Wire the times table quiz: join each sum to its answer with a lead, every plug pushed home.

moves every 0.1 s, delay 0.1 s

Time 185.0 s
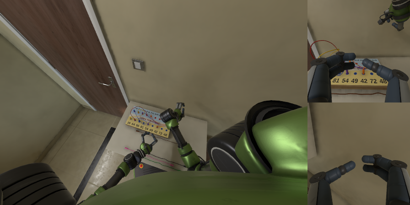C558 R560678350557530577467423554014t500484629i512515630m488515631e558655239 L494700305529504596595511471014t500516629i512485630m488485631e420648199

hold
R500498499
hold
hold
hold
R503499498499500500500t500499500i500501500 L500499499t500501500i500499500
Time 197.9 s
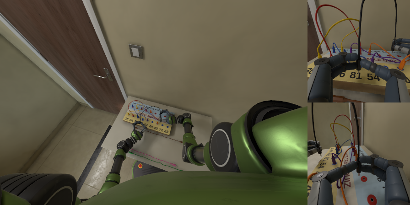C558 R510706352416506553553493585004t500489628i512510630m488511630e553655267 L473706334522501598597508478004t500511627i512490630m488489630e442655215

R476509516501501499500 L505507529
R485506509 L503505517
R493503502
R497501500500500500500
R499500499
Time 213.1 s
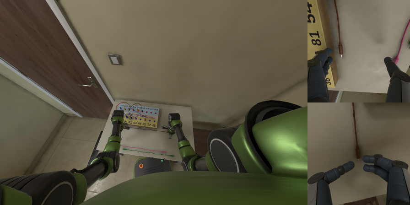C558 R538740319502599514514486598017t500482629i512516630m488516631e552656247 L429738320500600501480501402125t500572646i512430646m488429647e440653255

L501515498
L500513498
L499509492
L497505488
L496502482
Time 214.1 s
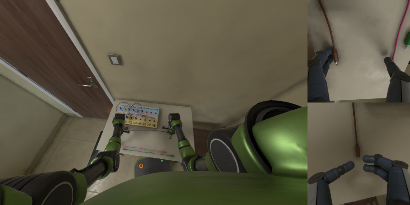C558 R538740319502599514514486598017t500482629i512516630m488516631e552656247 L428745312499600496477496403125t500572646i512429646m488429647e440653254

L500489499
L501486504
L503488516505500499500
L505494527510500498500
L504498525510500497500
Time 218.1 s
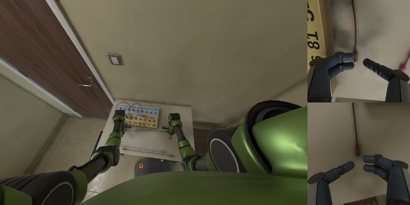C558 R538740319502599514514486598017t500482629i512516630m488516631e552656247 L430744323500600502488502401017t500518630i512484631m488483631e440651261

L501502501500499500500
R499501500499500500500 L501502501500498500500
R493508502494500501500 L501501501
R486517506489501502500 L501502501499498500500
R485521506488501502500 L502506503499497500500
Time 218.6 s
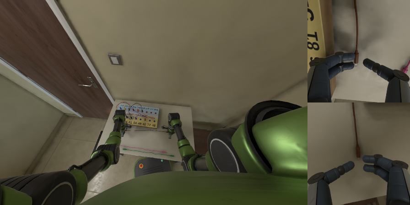C558 R537742319501599511514489598017t500482629i512516630m488516631e552656248 L431745324500600502490502401017t500518630i512484631m488483631e440651263

R488521505490501501500 L502511505498496500500
R493517502 L502513504
R497513500 L501512502
R499509499 L501510499
R500507498 L500508499i500499500
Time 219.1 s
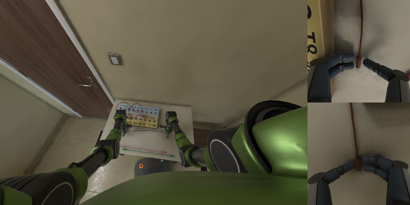C558 R533749320500600500515500599017t500482629i512516630m488516631e550656261 L431749325500600500493500400017t500518630i512484630m488483631e439648268

L500508499
hold
hold
hold
Rt500500502 L500501498
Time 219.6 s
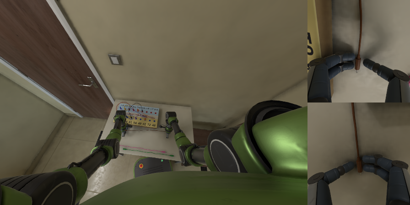C558 R533750321500600500515500599017t500483628i512516630m488516631e549656263 L431750326501600502493502400017t500518629i512484630m488483631e439648270

L500499496
L500501496
Rt500499502 L500503497i500499501
hold
L500503498
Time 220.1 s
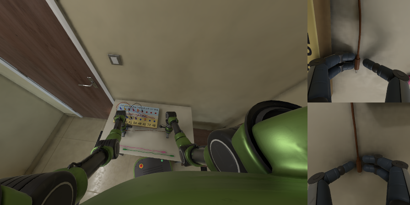C558 R533750320500600499515501599017t500482629i512516630m488516631e549656262 L431750324500600501494501400016t500517629i512483631m488483631e439648269

hold
Li500500499
Rt500499502
Lt500502502
Rt500504501i500495500m500495500 Lt500497501i500505500m500505500
Rt500505500 Lt500496501
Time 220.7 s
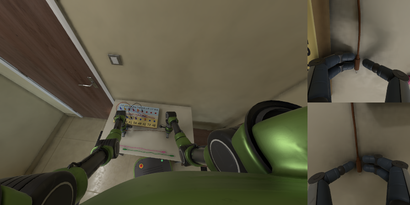C558 R533750321500600499515501599016t500483629i512516630m488516631e549656262 L431750324500600500494500400016t500516628i512483630m488483631e439648269

Ri500495500m500495500 Li500505500m500505500
Rt500504501i500495500m500495500 Lt500497501i500505500m500505500
Rt500499501i500495500m500500499 Lt500502501i500505500m500501500
Rt500501500i500499499m500499499 Lt500499500i500501499m500501499
Rt500504498i500498498m500496498 Lt500495498i500502498m500503498
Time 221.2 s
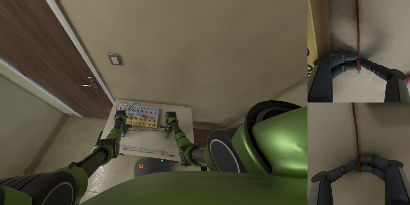C558 R533750321500600500515500599007t500487629i512510631m488512631e549656262 L431750324500600500494500400007t500513629i512489631m488489631e439648270

Rt500508496i500495497m500493497 Lt500492496i500504497m500506497
R500500500t500509495i500494496m500493496 L500500499t500492496i500506497m500507497
R499496500m500493497 L501496499i500506497m500507497
R498490500i500494497 L502491498t500493496
R496484500m500493496 L504484498i500506497
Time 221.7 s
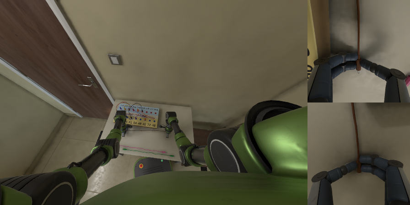C558 R533750320500600500515500599004t500489628i512510630m488511630e549656262 L431750324500600500494500400005t500511627i512490630m488489630e439648269

R496483499 L504483498
L503487499
R499494499
hold
hold
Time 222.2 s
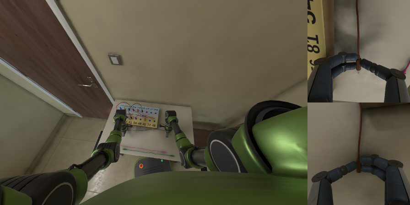C558 R532745321500600500515500599004t500489628i512510630m488511630e550656260 L433745324500600500494500400004t500511627i512490630m488489631e440650265

hold
R500493500505501503500 L501495498506499500500
R498487500510503505500 L503489498513499498500
R496478503513505511500 L506484496521496494500
R493473506513506515500 L509480496526494489500
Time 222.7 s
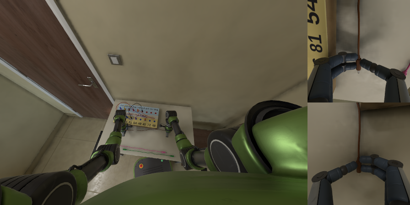C558 R532744321498600504516497599004t500489628i512510630m488511630e550656256 L433744323501600505494505400004t500511627i512490630m488489631e440651259

R490469511512506519500 L512478496529491484500
R488468515511505520500 L515476498529490481500
R486468519510504521500 L518475500528490480500
R484468521509503521500 L522474501527490479500
R482468522509502521500 L525474501526490479500
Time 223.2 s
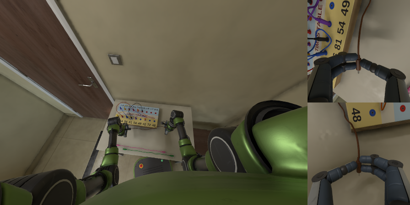C558 R527732326476595521526485595004t500489628i512510630m488511630e551656248 L438736324518589541510540409004t500511627i512490630m488489631e442656235

R482468522509501521500 L527473501526490478500
R481469523509500521500 L530472501525490478500
R481469523509499521500 L532472501524490477500
R480470525508498520500 L534471502522490477500
R479470525508497520500 L536471503522490477500
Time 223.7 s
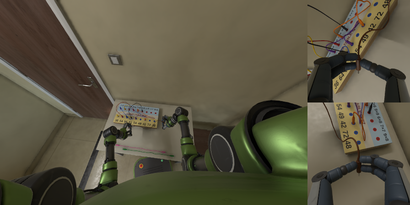C558 R519719336450581532532482593004t500489628i512510630m488511630e551656249 L450724326533562572537561430004t500511627i512490630m488489631e446655218

R479470526508497520500 L538470503520490477500
R478471525508497521500 L541470503519491476500
R478471526508497521500 L543469503518491476500
R478472526508497521500 L545469503517492475500
R478472526507497521500 L546468504514492475500
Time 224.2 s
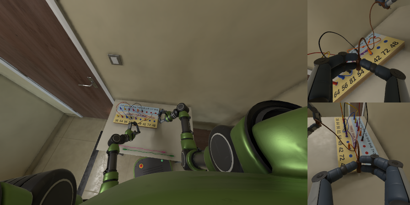C558 R509706348427557538533481592004t500489628i512510630m488511630e551656259 L467710328536524590568559457004t500511627i512490630m488489631e446653206

R478472526506497521500 L548467504512492475500
R478473526505498522500 L550466505509492475500
R479474526504498522500 L551467505506491474500
R479475525503499523500 L550467505502490473500
R480477523502499523500 L548469504498490474500
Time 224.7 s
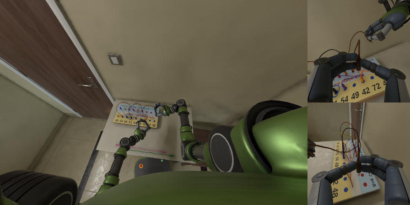C558 R501695358414533539535484592004t500489628i512510630m488511630e551655268 L484697330529501596588539473004t500511627i512490630m488489631e438653205

R483481519501500521500 L540475502494490477500
R487485514500501518500 L531481501493492482500
R493491508500501512500 L519489500494495488500
R496495503
hold
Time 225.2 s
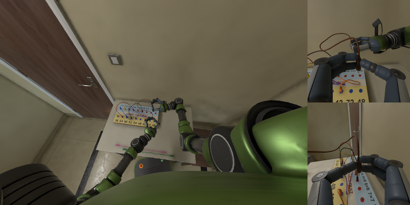C558 R494688365408508539539493592004t500489628i512510630m488511630e551653278 L499688332516501599598510484004t500511627i512490630m488489631e431654211

hold
R500499499
hold
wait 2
R500499498
hold
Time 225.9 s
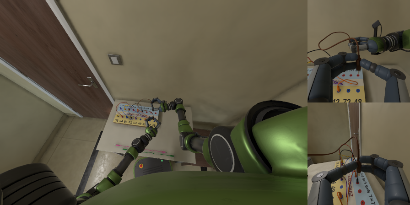C558 R494687366408506539539493592004t500489628i512510630m488511630e551653279 L500687332516501599598508484004t500511627i512490630m488489631e431654212

hold
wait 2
R500500499 L500501499
R500505499e500506501 L500505499e500506501
R500512499e500513501 L500512499e500513500
R499520499e500521501 L500520499e500521500
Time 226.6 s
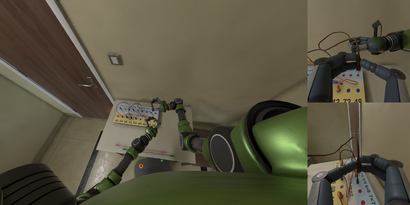C558 R494687366408506539539493592004t500489628i512510630m488511630e551653279 L500687332516501599598508484004t500511627i512490630m488489631e431654212

R499527499e500525502 L500527499e500526501
R499532499e500527503 L500532499e501528502
R500533499e500527503 L500533499e501529502
R500530499e500528502 L500531499e501528502
R500527499e500528500 L500527499e500528501
